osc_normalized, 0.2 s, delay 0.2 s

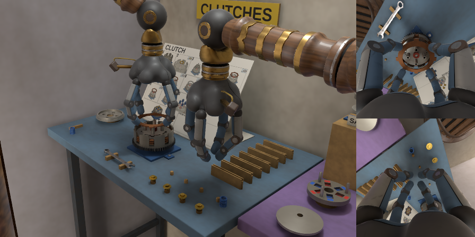R 534 -38 933, 0 0 -100, 2 100 0, 24, tips 0 -22 179, 22 0 179, 0 22 178, -22 0 179. L 652 211 937, 0 0 -100, 27 96 0, 97, tips 0 58 178, 59 1 179, 0 -59 179, -61 0 179. Base. Camera -146 -354 1307, 80 48 -36, 52 -86 1

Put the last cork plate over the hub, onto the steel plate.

[0.000, 0.000, 0.000, 0.000, 0.000, 0.000, 0.76, 0.000, 0.000, 0.000, 0.000, 0.000, 0.000, 0.000, 0.000, 0.000, 0.000, 0.000, 0.000, 0.005, -0.003, -0.054, 0.006, -0.010, -0.014, 0.16, 0.000, 0.000, 0.000, 0.000, 0.000, 0.000, 0.000, 0.000, 0.000, 0.000, 0.000, 0.000, 0.000, 0.000, 0.000]
